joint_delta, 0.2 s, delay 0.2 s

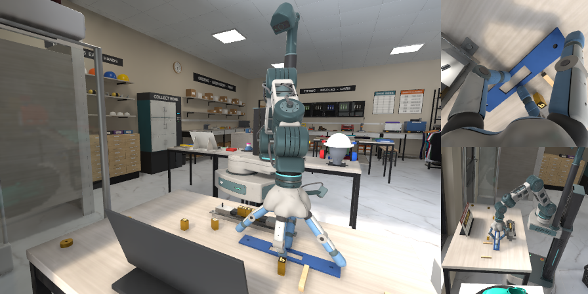R joints -96 54 32 101 0 47 23, 342 437 18, 0 0 -100, 94 33 0, 25, tips 0 -24 155, 117 0 144, 0 20 154, -123 0 138. Torso joints 595. Base. Camera 765 706 324, -62 -77 -12, -78 63 1

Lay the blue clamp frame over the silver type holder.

R499522398546501554478485t500507497i505500495m500489494r497500497 B500500500
